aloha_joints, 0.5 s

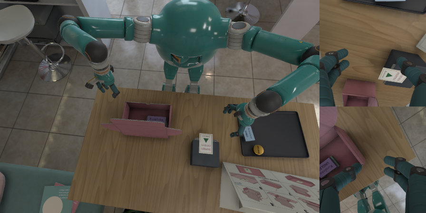R joints 144 99 -80 117 -71 105 -10, 440 -327 194, 16 -10 -98, -50 -86 1, 40, tips 0 -29 145, 12 28 147, -12 28 146. L joints 135 84 -84 104 -64 86 61, 506 217 130, 3 -19 -98, 98 18 -1, 89, tips 0 54 146, 12 -52 147, -12 -52 147. Torso joints 327. Base. Camera 754 -22 891, -36 -10 -93, -12 99 -5
[2.350, 1.462, -1.472, 1.818, -1.110, 1.503, 1.064, 0.71, 0.000, 0.054, 0.146, 0.012, -0.052, 0.147, -0.012, -0.052, 0.147, 2.507, 1.720, -1.399, 2.033, -1.244, 1.832, -0.175, 0.32, 0.000, -0.029, 0.145, 0.012, 0.028, 0.147, -0.012, 0.028, 0.146, 0.327, 0.000, 0.000, 0.000]

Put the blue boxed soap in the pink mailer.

[2.235, 1.664, -1.485, 1.731, -1.116, 1.500, 0.798, 0.71, 0.000, 0.054, 0.146, 0.012, -0.053, 0.147, -0.012, -0.053, 0.147, 2.506, 1.720, -1.400, 2.034, -1.245, 1.831, -0.175, 0.32, 0.000, -0.029, 0.145, 0.012, 0.028, 0.147, -0.012, 0.029, 0.147, 0.328, 0.000, 0.000, 0.000]
